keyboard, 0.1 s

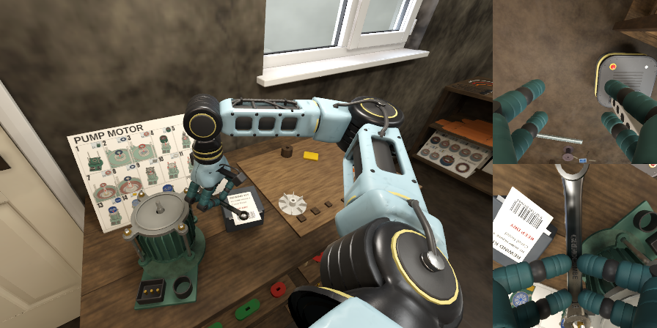R -77 389 358, 0 100 0, -58 0 -82, 3, tips 19 -10 109, 19 9 109, -19 10 109, -19 -10 109. L -451 330 -226, 0 100 0, 65 0 76, 56, tips 19 36 131, 19 -36 131, -19 -37 131, -19 36 131. Base. Head -49 37. Camera 572, 0 61 79, 100 0 0

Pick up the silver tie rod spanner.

R> x3 L> x1
